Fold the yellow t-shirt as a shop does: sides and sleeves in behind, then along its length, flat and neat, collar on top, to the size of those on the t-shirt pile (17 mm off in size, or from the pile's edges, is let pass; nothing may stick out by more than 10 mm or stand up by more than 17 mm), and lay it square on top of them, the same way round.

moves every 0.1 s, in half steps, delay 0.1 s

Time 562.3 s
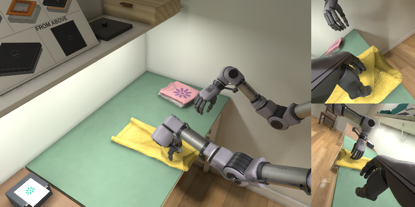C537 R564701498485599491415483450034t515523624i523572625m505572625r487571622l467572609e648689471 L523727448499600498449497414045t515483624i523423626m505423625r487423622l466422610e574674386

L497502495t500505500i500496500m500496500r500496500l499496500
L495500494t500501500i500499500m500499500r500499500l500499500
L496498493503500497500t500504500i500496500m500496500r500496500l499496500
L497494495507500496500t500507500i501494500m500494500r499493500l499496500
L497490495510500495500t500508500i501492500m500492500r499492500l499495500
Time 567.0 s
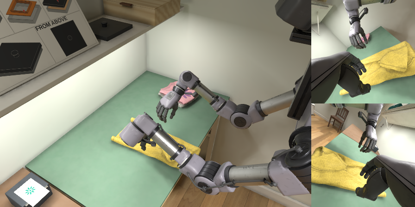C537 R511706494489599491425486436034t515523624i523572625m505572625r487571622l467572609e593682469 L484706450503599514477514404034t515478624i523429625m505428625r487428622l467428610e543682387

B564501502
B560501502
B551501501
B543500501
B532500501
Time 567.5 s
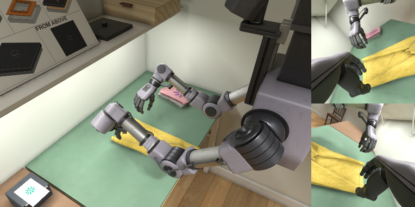C537 R485706508489599491425486435034t515523624i523572625m505572625r487571622l467572609e571682482 L458706464503599514478514404034t515478624i523429625m505428625r487428622l467428610e520682399

B521500501
hold
hold
hold
hold
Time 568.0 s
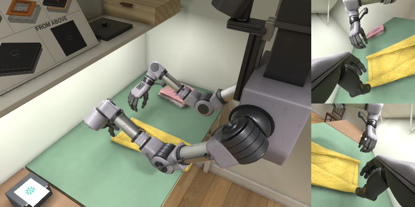C537 R480706511490599491425486435034t515523624i523572625m505572625r487571622l467572609e562682487 L453706467503599513478514403034t515478624i523429625m505428625r487428622l467428610e512682404

hold
hold
hold
R500502500t500499500i500501500m500501500r500501500l500501500 Lt500501500i500499500m500499500r500499500l500499500
R498502499501498498500t500498500i500502500r500502500l500502500 L501502502498502501500t500502500i500498500m500498500r500498500l500498500
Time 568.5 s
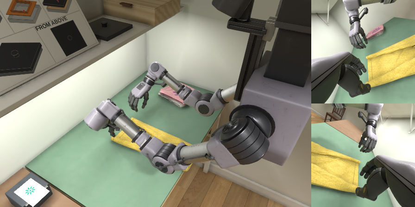C537 R479706511489599491425486435034t515522624i523572625m505572625r487572622l467572609e562682487 L453706467503599513478514403034t515478624i523429625m505428625r487428622l467428610e512682404

R499506498503496497500t500496500i500504500m500503500r500504500l499504500 L503506505496504501500t500504500i500496500m500496500r500496500l499496500
R499508498505494497500t500498500i500501500m500501500r500502500l500502500 L502510507496506501500t500502500i500498500m500499500r500499500l500498500
R497512495506492495500t500496500i500504500m500504500r500504500l499504500 L504514507493508502500t500504500i500496500m500496500r500496500l499496500
R495514494506492493500t500498500i500501500m500502500r500501500l500501500 L504516507491510503500t500501500i500499500m500499500r500499500l500499500
R497518495507492492500t500495500i500504500m500505500r500504500l499504500 L503516509491510503500t500505500i500496500m500495500r500495500l499496500
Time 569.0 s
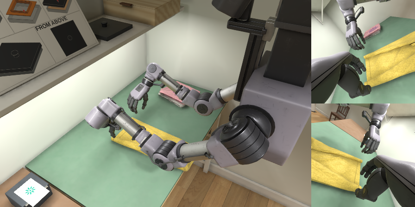C537 R479709510493600494428491431042t515519624i523575625m505575625r487576622l466576609e561681486 L453709468502600509473509404042t515482624i523425625m505425625r487424622l466424610e512681407

R499520496507490492500t500499500i500501500m500501500r500501500l500501500 L503518509491510502500t500501500i500499500m500499500r500499500l500499500
R497518495506490493500t500496500i500504500m500504500r500504500l499504500 L504518507491510502500t500504500i500496500m500496500r500496500l499496500
R497518497506492493500t500499500i500501500m500501500r500501500l500501500 L503518505491510503500t500501500i500499500m500499500r500499500l500499500
R498520499507494496500t500495500i500504500m500504500r500505500l499504500 L501520502493508504500t500505500i500496500m500496500r500496500l499496500
R500520500507494496500t500499500i500501500m500501500r500501500l500501500 L500520500493508504500t500501500i500499500m500499500r500499500l500499500
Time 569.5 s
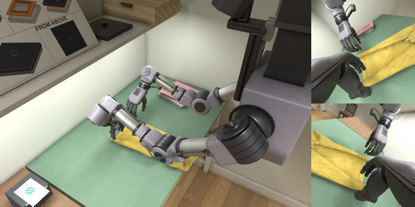C537 R478714509500600499434500425049t515515624i523579625m505579625r486579622l465580609e557677485 L454714470500600500464500407049t515485624i523421625m505421625r486421622l465420610e512677411

R501520502506494493500t500496500i500504500m500504500r500504500l499504500 L498520499493506504500t500504500i500496500m500496500r500496500l499496500
R499518504506492493500t500499500i500501500m500501500r500501500l500501500 L496518499493506504500t500501500i500499500m500499500r500499500l500499500
R499518504506494495500t500496500i500504500m500504500r500504500l499503500 L496518499493506502500t500505500i500495500m500496500r500496500l499496500
R501520502505496497500t500499500i500501500m500501500r500501500l500501500 L497520497495504503500t500501500i500499500m500499500r500499500l500500499
R501520502505496497500t500496500i500504500m500504500r500504500l499504500 L497518497497504503500t500504500i500496500m500496500r500496500l499497500
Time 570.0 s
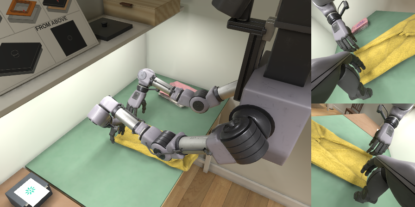C537 R479719510505600505438507422057t515511624i524583625m505583625r486583622l464584609e554675485 L453719469497600493458493409058t515490624i524417625m505417625r486417622l464416610e511675413

R499518502t500499500i500501500m500501500r500501500l500501500 L499518498498502501500t500501500i500499500m500499500r500499500l500499500
R499514502t500495500i500504500m500504500r500504500l499503500 L498514499t500505500i500495500m500495500r500495500
R501514502t500499500i500501500m500501500r500501500l500500499 L500516500t500501500i500499500m500499500r500499500l500499500
R502516501t500495500i500504500m500504500r500504500l499502500 L500516500t500504500i500496500m500496500r500496500l499496499
R500514500t500493500i501507500m500506500r499506500l499505499 L501514498t500506500i501494500m500494500r499494500l499494498
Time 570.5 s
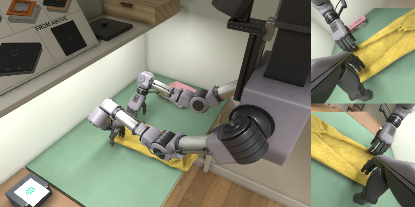C537 R479724511506600507440509421064t515507624i524586625m505587625r486587622l464586609e554675485 L453724469496600492457491410065t515493625i524413625m505413625r486413622l464413610e511674414

R500512500t500490500i501510500m500510500r499510500l498508497 L499512498t500510500i501491500m500491500r499490500l498492497
R500510500t500489500i501511500m500511500r499511500l498508497 L498510499t501511500i501491500m500489500r499489500l498491497
R500510500 L500508500i501493500
R500506500 L500506500
R500502500l499503499 Lt500501500i500498500
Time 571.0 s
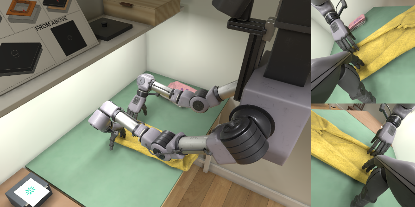C537 R479727511506600507439509421091t514494624i525600626m505599625r485600622l462596606e554675485 L453727468496600492457491410090t515506625i525401625m505400625r484400622l461403606e511674413

R500502500 L500502500
hold
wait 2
R501500502t501501500m500499500r500499500l500499500 L498500499t500499500i500501500m500501500r500502500l500499500
Rt501506501i500497500m500498500r500497500l501497501 L499500498t500494501i500503501m500502500r500504500l500501501
R503500505t500501500i500499500r500499500l500502499 L497500495t500499500i500501500r500500499
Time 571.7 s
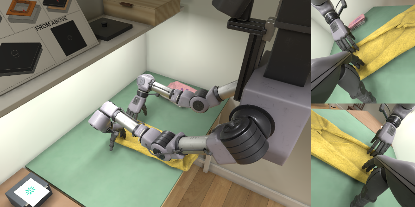C537 R479727511505600507439509421091t515494624i525600626m505600625r484600622l461597606e554675485 L453727468496600492457491410091t515506625i525400625m505400625r484400622l461403606e511674413

Rt500503500i500496500m500496500r500497500l500500501 Lt500497500i500504500m500504500r500502500l501503501
R503500503i500499500m500499500r500496500l501498501 L499500496t500498499m500504500r500503500
R503500503t500511501i500494501m500497500r500494500l501494503 L497500495i500504499m500505500r500505500l500501501
R503502505t500500499i500499500m500497500r500499500l500502499 Lt500497500i500503500m500504500r500504500
R503502505t500502499i500496499m500495500r500498500l499502499 L497500497t500495500i500503500r501506500l500502501
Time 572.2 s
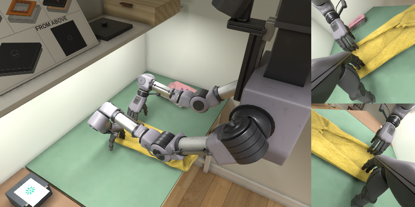C537 R480727512505600507439509421082t515499625i525596626m505596625r485594622l462592608e555675485 L452727467496600492457491410081t515501624i525405626m505405625r485405622l463409608e510675412

R503500505t500500499i500498499m500495500r500497500l500499500 L497500497t500498500r500501500l500500501
R503500503t500504500i500496500m500495500r500496500l501495502 L499500496t500496500i500504500m500504500r500503500l501503501
R503500503m500499500r500495500l501493503 L499500496t500495500m500503500r500505500l501504501
R503500505t500510500i500494500m500498500r501494500l502492502 L497502495t500487500i500507500m500504500l501504501
R503500505t500503500i500497500m500497500r500498500l501496501 Lt499499500i500502500r500501500l500500499
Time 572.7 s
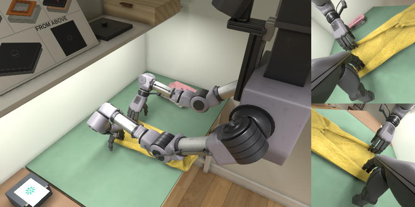C537 R480727513505600507439509421071t515504624i524590626m505590625r485590622l463591608e555676486 L452727466496600492457491410071t516496624i524410625m505410625r485410622l464413610e510675412

R503500505t500503500i500499500m500498500r500497500l501497500 L497500497t499498500i500504500m500505500r500502500l500499499
Rt500511500i500494500m500494500r500495500l501496500 L497500495t500497500m500502500r500505500l500501499
R503502503t500503500i500496500m500498500r500497500l501497500 L497500495t500490499i500505500m500502500l500501499
R503500503i500495500m500495500r500497500 L497500495t500499500i500502500m500502500r500501500l499496498
R503500503t500502500m500498500r500496500l501497500 L499500496t500499500i500504500m500505500r500502500l499496498
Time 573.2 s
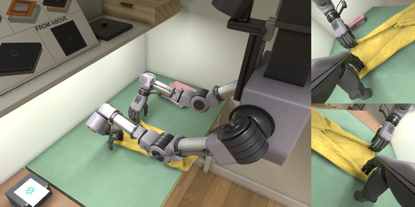C537 R481727514505600507439509421055t515515625i524584625m505585625r486583622l465582610e556676487 L451727465496600492457491410058t515487624i524416625m505414625r486417622l465421612e509675411

R501500502t500501500m500499500r500499500l500499500 L499500496t500502500r500502500l499495498
R503502503t500502500i500496500m500497500r500496500l501497500 L497500495t500495500m500501500r500504500l500499498
R503500505i500499500m500499500r500496500l501497500 L497500495t501485498i500506499m500501499r500504500l500502498
R503500505t500508499i500496500m500497500r500495500l501496500 L497500497t500498500i500503500m500503500r500502500l499496498
R503500505t500502500i500498500m500498500r500498500l500499500 L499502498t500501500i500504500m500505500r500503500l499498499
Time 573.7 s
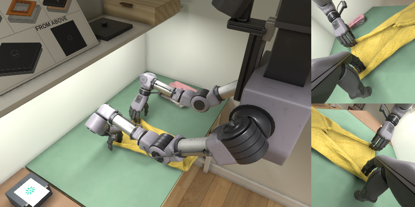C537 R482727515505600507439509421051t515515625i523580626m505582625r486579622l465579610e556676487 L450727464496600492457491410048t515482624i523420625m505418625r486420622l465420610e509675410

Rt500503500i500495500m500495500r500497500l501497500 L497500495t500503501i500503501r500504500l500501500
R503500503i500495500m500495500 Lm500505500
R503500503t500501500m500495500 L497502495t500496500i500502500m500501500r500505500l501506500
Rt500505500m500499500r500496500l501497500 L499502498t500490499i500505499m500502500r500505500l502507500
Rt501510498i500496499m500499499r500496500l501496500 Lt500501500i500501500r500500499l500501500
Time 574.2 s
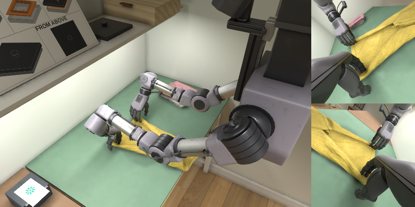C537 R483727516505600507439509421042t515519624i523575626m505576625r487575622l466575610e557676488 L450727463496600492457491410041t515480624i523425626m505424625r487425622l465421610e509675410

Rt500501500i500499500m500499500r500499500l500499500 Lt500503500m500502500r500498500l500501500
Rt500497500i500501500r500502500l500502500
hold
hold
hold
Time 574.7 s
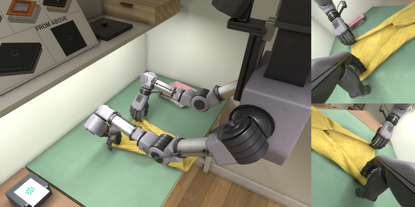C537 R483727516505600507439509421039t515521624i523574625m505575625r487574622l466574610e557676488 L450728463496600492457491410040t515481624i523426626m505425625r487425622l466425610e509675410

R499498502498500501500t500501500i500498500m500498500r500498500l500499500 L500498500t500498500i500502499m500502500r500502500l500501500
R499496502497500503500t500503500m500499500r500496500l501496500 L500496500502500499500t500496500i500503499m500501500r500504500l501504500
R501494504497500503500t501512498i500494499m500497499r500495500l501495500 L499494498505500497500t501488498i499507499m500502500r501506500l501506500
R503494503497500503500t500502500i500498500m500498500r500497500l500499500 L497494495505500497500t500498500i500502500m500502500r500502500l500501500
R503494505495500503500t500502500i500496500m500496500r500497500l500498500 L496494493505500497500t500498500i500503500m500504500r500503500l501503500
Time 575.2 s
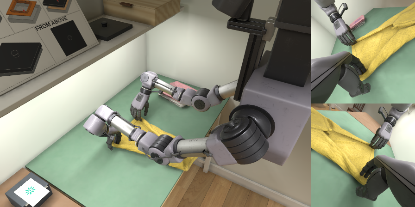C537 R483726517503600505439505421029t516527623i523570625m505572625r487570622l467571610e558677489 L449726462497600495457494410029t516473623i522431625m505428625r487430622l467429610e508676409

R505494506t499500501i500497500m500496500r500497500l501496500 L495494494t499499501i500503500m500504500r500503500l501504500
R504494507497500503500i500496500m500496500r500496500 L495496494504500499500m500504500r500504500
R503498505497500503500t500503500i500496500m500496500r500496500l501495500 L497496495505500497500t500497500i500503500m500504500r500505500l501505500
R503500505495500503500t500503500i500496500m500496500r500496500 L499500496505500497500t500497500i500503500m500504500
R501500502495500503500t500503500i500496500m500496500r500496500l501496500 L497500497t500496500i500503500m500504500r500504500l501504500
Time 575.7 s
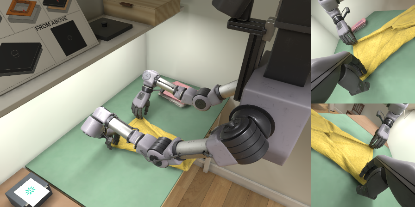C537 R484725518501600501439502421024t515528624i522566625m505567625r488565622l468566610e559677491 L449725461499600498457498410024t515472624i522434625m505433625r488435622l468434610e507676407

R499500504497500503500t500503500i500496500m500496500r500496500l501496500 L498500499505500497500t500496500i500503500m500504500r500503500
R500502500497500503500t500503500i500496500m500496500r500496500l501496500 L500502500t500496500i500503500m500504500r500504500l501504500
R499502498t500503500i500496500m500496500r501494500l501494500 Lt500496500i500503500m500504500r500505500l501506500
Rt500503500i500496500m500496500r501494500l501494500 L501502502t500496500i500503500m500504500r500505500l501506500
R498500499t500504500i500496500m500496500r501494500l501494500 Lt500496500i500503500m500505500r500505500l501506500
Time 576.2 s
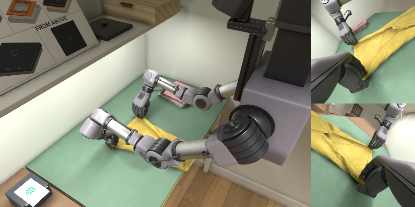C537 R483726518499600499439498421014t515532624i522560625m505561625r488558622l469560610e560677492 L448726461501600501457501410013t515466624i522439625m505439625r488441622l469441610e506676405

R498500499t500504500i500495500m500496500r501494500l501494500 L501500502t500496500i500504500m500505500r500505500l501506500
Rt500504500i500495500m500496500r501494500l501494500 Lt500496500m500505500r500505500l501506500
Rt500504500i500495500m500495500r501494499l501493499 Lt500496500i500504500m500505500r500506500l501506500
Rt500504500i500495500m500495500r500495499 Lt500496500i500504500m500505500r500506500l501505499
Rt500504500i500495499m500495500 Lt500496500i500504500m500505500r500505500
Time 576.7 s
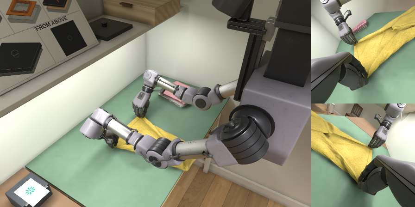C537 R483726518499600499439498421001t515538624i521553626m505555625r489549622l471550609e559677492 L449726462501600501457501410001t515461624i521444625m505446625r489449622l471449610e506676406

Rt500504500i500495499m500495500l500499500 Lt500495500i500504500m500505500
Rt500504500i500495499m500495500 Lt500495500i500504500m500505500
Rt500505500m500495500 Lt500495500i500505500
Rt500506500m500497500 Lt500494499i499506499
Rt500507500 Lt500493498i500504499
